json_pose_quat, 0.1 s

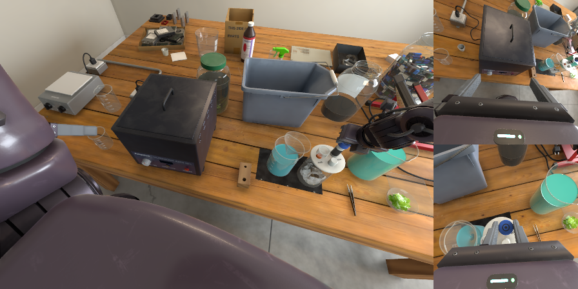R 624 -202 244, 52 2 -86, 4 -100 0, 32. L 205 437 418, 67 -11 -73, 15 -95 29, 110. Base. Camera 119 32 728, 51 26 -82, 44 -90 0
{"right": {"position": [0.624, -0.202, 0.244], "rotation": [0.006, -0.963, -0.020, -0.268], "gripper": 0.032}, "left": {"position": [0.205, 0.437, 0.418], "rotation": [0.107, 0.922, 0.124, 0.350], "gripper": 0.110}, "base": [0.000, 0.000, 0.000]}

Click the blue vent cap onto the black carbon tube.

{"right": {"position": [0.624, -0.203, 0.244], "gripper": 0.000}}
